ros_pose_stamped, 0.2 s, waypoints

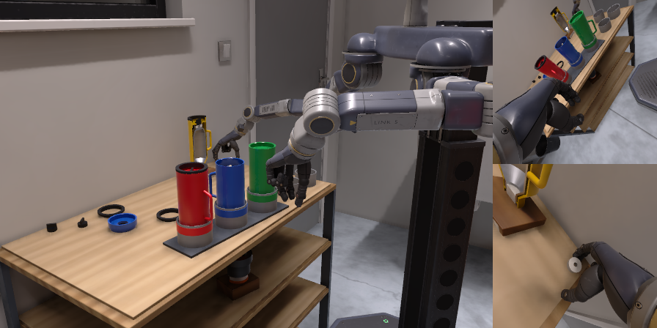R 461 -702 24, 0 0 -100, 92 -39 0, 77, tips 15 3 124, 24 93 125, 6 96 125, -10 40 66, -21 39 60. L 444 284 243, -1 2 -100, -29 96 2, 24, tips 15 -27 124, 24 -66 125, 6 -66 125, -10 -40 66, -21 -39 59. Base. Camera 697 1148 615, -16 -94 -31, -98 17 -1
right_pose: {position: {x: 0.4610, y: -0.7023, z: 0.0238}, orientation: {x: -0.835, y: -0.550, z: 0.002, w: 0.002}}
right_gripper: {position: 0.0769}
right_thumb: {thumb_x: 0.0152, thumb_y: 0.0029, thumb_z: 0.1241}
right_index: {index_x: 0.0237, index_y: 0.0935, index_z: 0.1254}
right_middle: {middle_x: 0.0062, middle_y: 0.0963, middle_z: 0.1249}
right_ring: {ring_x: -0.0095, ring_y: 0.0398, ring_z: 0.0657}
right_little: {little_x: -0.0212, little_y: 0.0390, little_z: 0.0601}
left_pose: {position: {x: 0.4442, y: 0.2837, z: 0.2432}, orientation: {x: 0.149, y: -0.989, z: -0.008, w: 0.004}}
left_gripper: {position: 0.0241}
left_thumb: {thumb_x: 0.0151, thumb_y: -0.0271, thumb_z: 0.1241}
left_index: {index_x: 0.0239, index_y: -0.0661, index_z: 0.1252}
left_middle: {middle_x: 0.0060, middle_y: -0.0662, middle_z: 0.1248}
left_ring: {ring_x: -0.0096, ring_y: -0.0400, ring_z: 0.0658}
left_little: {little_x: -0.0209, little_y: -0.0394, little_z: 0.0595}
base: {forward: 0.0000, left: 0.0000, turn_left: 0.000}

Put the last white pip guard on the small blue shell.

right_gripper: {position: 0.0662}
right_thumb: {thumb_x: 0.0152, thumb_y: 0.0098, thumb_z: 0.1241}
right_index: {index_x: 0.0237, index_y: 0.0887, index_z: 0.1254}
right_middle: {middle_x: 0.0062, middle_y: 0.0904, middle_z: 0.1249}
right_ring: {ring_x: -0.0096, ring_y: 0.0405, ring_z: 0.0654}
right_little: {little_x: -0.0210, little_y: 0.0390, little_z: 0.0603}
left_thumb: {thumb_x: 0.0156, thumb_y: -0.0269, thumb_z: 0.1239}
left_index: {index_x: 0.0239, index_y: -0.0667, index_z: 0.1252}
left_middle: {middle_x: 0.0060, middle_y: -0.0659, middle_z: 0.1248}
left_ring: {ring_x: -0.0096, ring_y: -0.0401, ring_z: 0.0658}
left_little: {little_x: -0.0210, little_y: -0.0392, little_z: 0.0593}
base: {forward: -0.0001, left: -0.0002, turn_left: 0.000}
